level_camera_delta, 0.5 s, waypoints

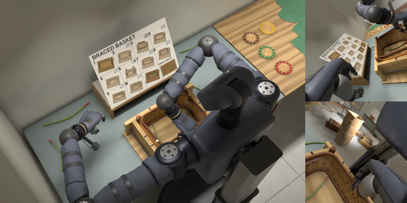R 160 1484 738, 6 100 -1, 85 -6 -52, 0, tips 17 38 123, 16 54 125, 4 49 124, -10 43 56, -20 38 54. L -227 1388 717, 15 95 28, -46 31 -83, 22, tips 15 -21 124, 15 -73 125, 6 -43 74, -10 -41 66, -21 -39 59. Base. Camera 2410, 0 86 52, 100 0 0

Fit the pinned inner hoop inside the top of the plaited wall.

R501516499504500503500t501530485i503483492m501488493r500500500l501500500 L500500500500500500501t500500500i500500500m500500500r500500500l499500500 B500500500
